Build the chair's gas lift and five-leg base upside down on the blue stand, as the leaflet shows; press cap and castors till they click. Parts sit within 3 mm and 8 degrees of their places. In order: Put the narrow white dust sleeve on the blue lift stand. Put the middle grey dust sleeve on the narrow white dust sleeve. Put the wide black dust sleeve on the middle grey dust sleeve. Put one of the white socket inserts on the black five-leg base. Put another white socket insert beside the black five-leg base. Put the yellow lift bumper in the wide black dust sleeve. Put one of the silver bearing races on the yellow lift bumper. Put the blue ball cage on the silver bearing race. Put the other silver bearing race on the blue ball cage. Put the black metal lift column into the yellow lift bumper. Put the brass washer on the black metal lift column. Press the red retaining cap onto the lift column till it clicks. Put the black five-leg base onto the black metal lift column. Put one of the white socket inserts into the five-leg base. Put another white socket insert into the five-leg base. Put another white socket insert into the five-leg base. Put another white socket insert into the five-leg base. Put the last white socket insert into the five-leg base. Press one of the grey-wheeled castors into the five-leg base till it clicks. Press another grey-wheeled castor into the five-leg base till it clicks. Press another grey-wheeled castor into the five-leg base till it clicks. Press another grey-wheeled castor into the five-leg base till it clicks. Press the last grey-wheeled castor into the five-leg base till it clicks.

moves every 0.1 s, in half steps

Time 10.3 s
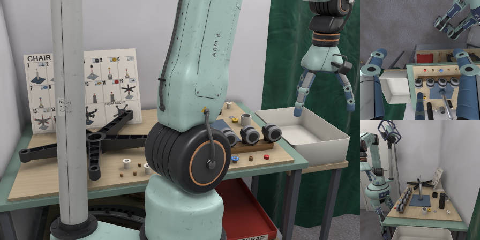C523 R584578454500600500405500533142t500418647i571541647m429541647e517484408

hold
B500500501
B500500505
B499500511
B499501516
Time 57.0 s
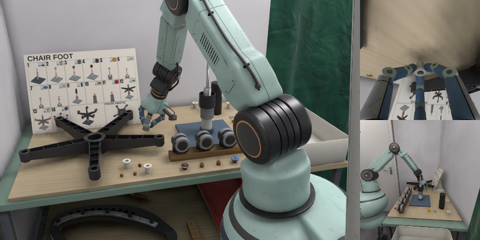C523 R466631538467590529410479462015t500484646i515509646m489507645e504509464

Rm500500499
Rm501500499
hold
R498500500498500498500
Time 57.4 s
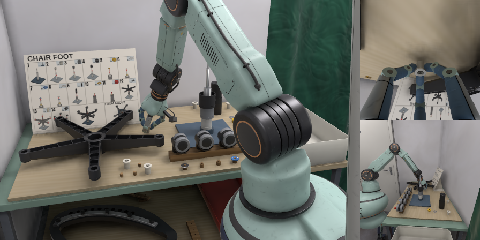C523 R466632538467590529410479462016t500484646i515509646m488507644e504510465

R498500500491498492500
R498500502486498487500i495494497m501499500
R500500502482500485500t500505498
R500500500482502485500
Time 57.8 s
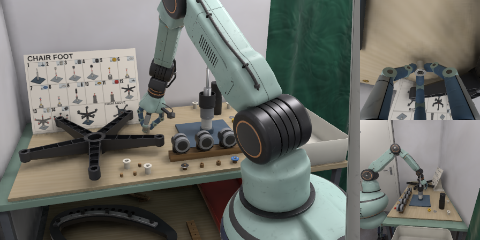C523 R465632538474594520409482463016t500484646i515509646m488507645e503512466

R502498500490500490500
R502500500497500495500m502498499
hold
Ri494494496
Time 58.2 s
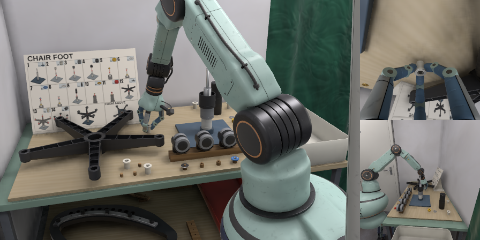C523 R466632538478596516408485464016t500484646i515509646m488507645e502513467

Rt500506497i494493496m502499499
R500508498502500500500
R500514498502500502500
R500514498m503498499
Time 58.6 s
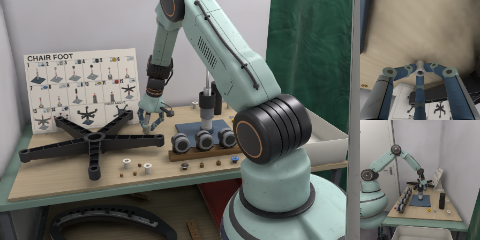C523 R466633537478596517408485464015t500484646i515508646m488507645e502513467

R500510500t500504498i495495497m502499499
R500506500t500501499i498498499m501500499
Rt500499500i501501500m499501500
Rt500497500i503502500m497502500
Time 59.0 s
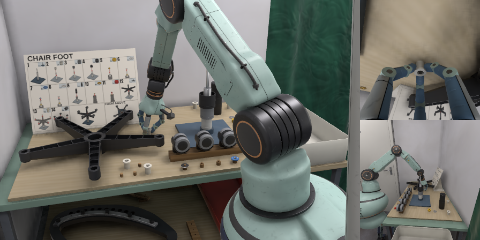C523 R466635537477596517408485464017t500483646i515509646m488507645e501514468

Rt500495500i504502500m495503501
Rt500491500i508504500m492505501
Rt500493500i506503500m492504501
Rm494503501
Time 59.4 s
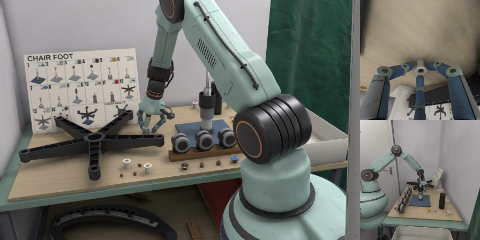C523 R466635537477596517408485464032t500475646i522512646m481511646e501514468

hold
Rm498501501
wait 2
R500496498
R503490496
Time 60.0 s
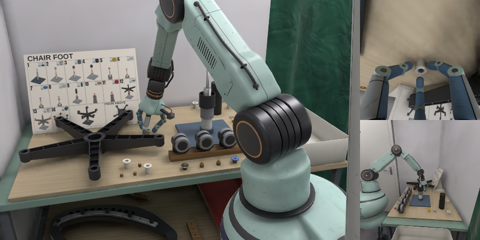C523 R466634537477596517408485464036t500474646i523513646m478513647e502514467

R505488497
R505490497
R502494498
hold
